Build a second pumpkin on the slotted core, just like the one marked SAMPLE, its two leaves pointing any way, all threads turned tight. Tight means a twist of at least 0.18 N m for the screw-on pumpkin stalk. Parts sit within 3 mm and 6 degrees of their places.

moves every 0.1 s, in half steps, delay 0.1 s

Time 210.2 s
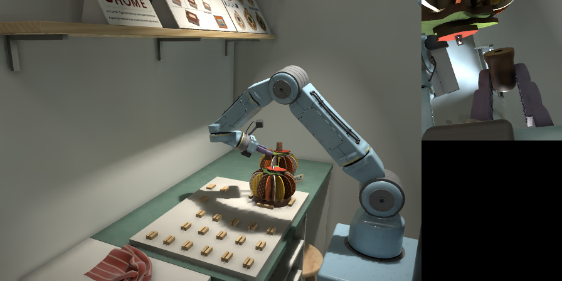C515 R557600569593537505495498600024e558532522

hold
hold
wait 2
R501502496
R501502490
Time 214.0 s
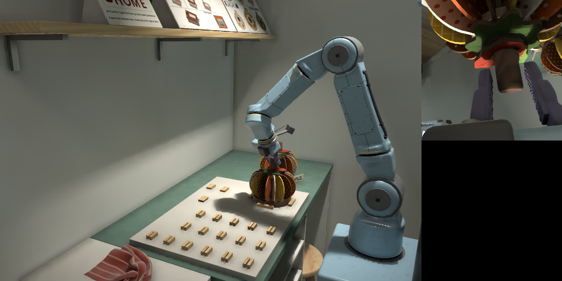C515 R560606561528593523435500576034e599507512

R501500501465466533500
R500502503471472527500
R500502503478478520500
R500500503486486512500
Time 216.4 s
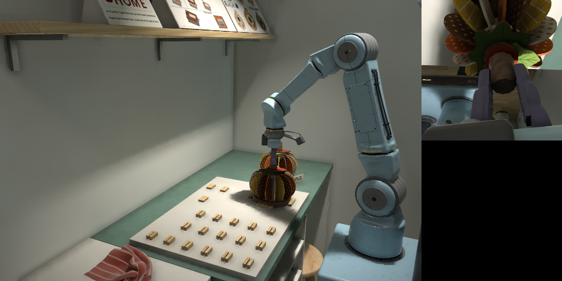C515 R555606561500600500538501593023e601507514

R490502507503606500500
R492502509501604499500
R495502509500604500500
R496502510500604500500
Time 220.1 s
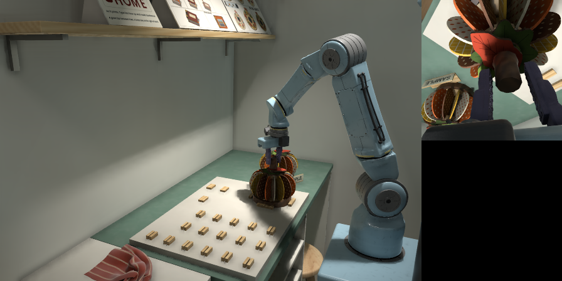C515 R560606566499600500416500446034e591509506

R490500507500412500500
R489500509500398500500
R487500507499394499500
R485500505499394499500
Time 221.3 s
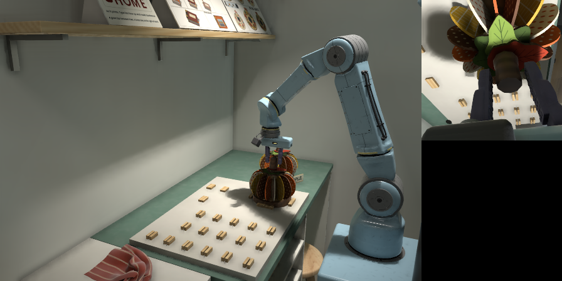C515 R552606565499600500597501474034e596509513

R501500484499394499500
R503500486499394499500
R504502487500394500500
R507500487500394500500
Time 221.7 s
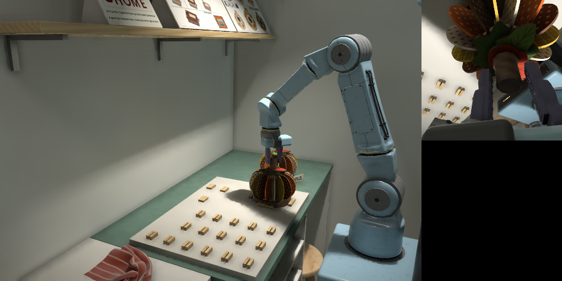C515 R553606562500600500586500551034e599508514

R511500488500394500500
R513500490500396500500
R513500493500400500500
R514500497500400500500
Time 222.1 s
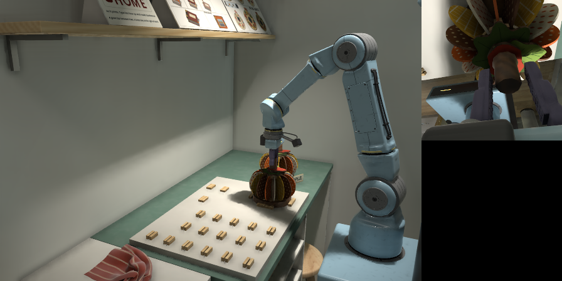C515 R555606560500600500526500597034e602507513

R514500500500400500500
R514500503500402500500
R513500504500404500500
R510500504500418500500
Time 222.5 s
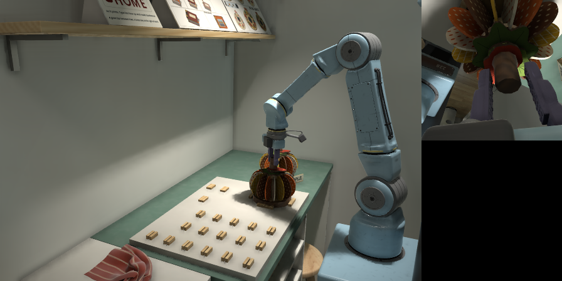C515 R558606560500600500454500589034e605506514

R507500504500442500500
R504500504500466500500
hold
hold
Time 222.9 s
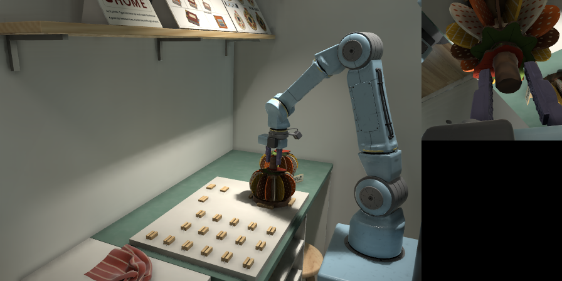C515 R559606561500600500430499571034e606506514

hold
R497500503
R493500504499500499479
hold
R499500501
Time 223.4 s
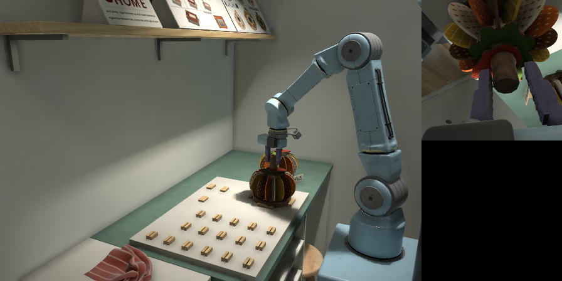C515 R558606562500600500430500571028e605507515

hold
R500500500500502500500
hold
R500500500500502500500
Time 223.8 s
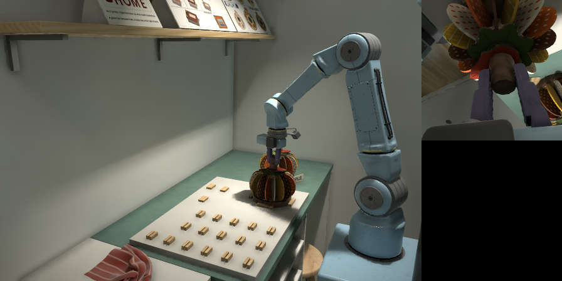C515 R558606562500600500430500572023e605507515

R500500500500514500500
R499500499500532500500
R494500497500562500500
R491500497500586500500
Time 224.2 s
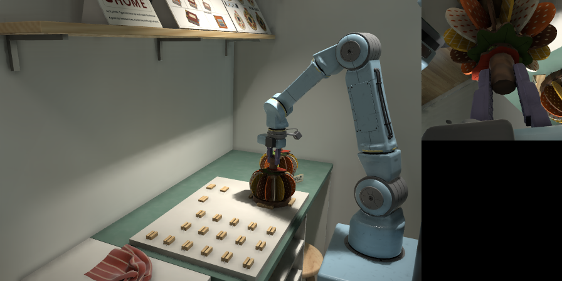C515 R558606561500600500444500583023e604507515

R490500499500598500500
R490500499500602500500
R490502502501600499500
R490502502501602499500
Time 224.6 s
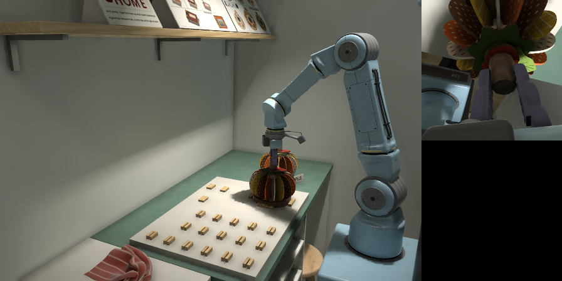C515 R556606561500600500513501599023e602507514

R490500504501602499500
R492500506501604499500
R493502507503606500500
R495502509501606501500
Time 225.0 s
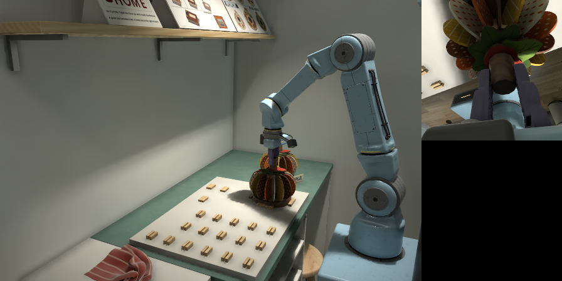C515 R554606562500600500579500561023e599508514

R496502510500604500500
R497502511500604500500
R500502511501606499500
R502502510501604499500
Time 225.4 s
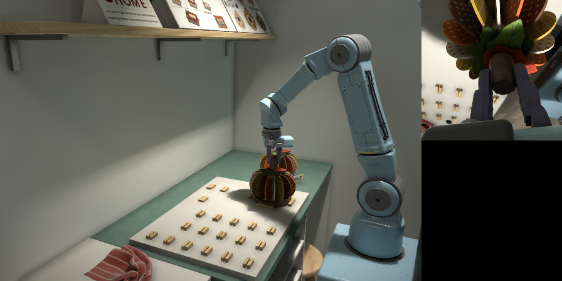C515 R553606564500600500599500486023e596508513

R504502510501604499500
R506502508500606500500
R507502507500606500500
R509502505501606499500
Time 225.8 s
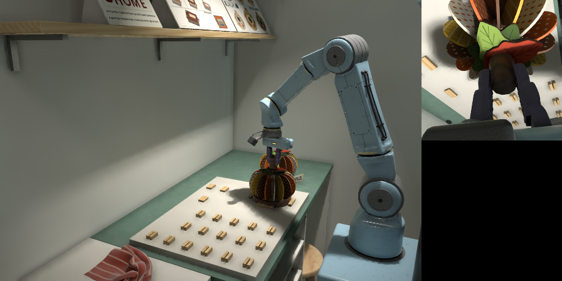C515 R555606566500600499560500420023e594509512

R509502503501606499500
R510502501501606499500
R510502498500606500500
R510502498500604500500
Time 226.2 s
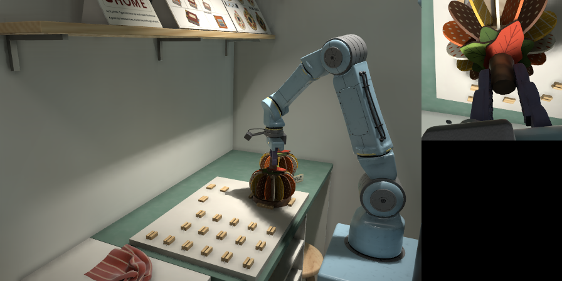C515 R557606567500600500485500401023e592509509

R510502496501604499500
R508502494501604499500
R506502494500584500500
R503500497500556500500
